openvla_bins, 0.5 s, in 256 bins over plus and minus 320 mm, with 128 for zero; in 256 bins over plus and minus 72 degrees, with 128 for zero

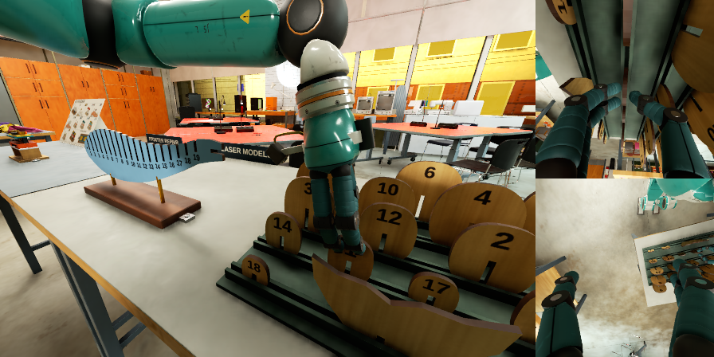R 368 -194 -253, 0 94 34, -75 -22 62, 126, tips 0 -75 146, 12 74 147, -12 74 147. L 99 70 244, 23 96 16, 52 -26 82, 11, tips 0 15 145, 12 -13 147, -12 -13 147. Base. Head 41 20. Camera 1064, 0 -94 -34

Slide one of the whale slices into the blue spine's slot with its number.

128 128 128 128 128 128 255 128 128 128 128 128 128 128 128 128 128 129 128 128 128 128 0 128 124 126 128 132 127 128 131 127 128 128 128 128 128
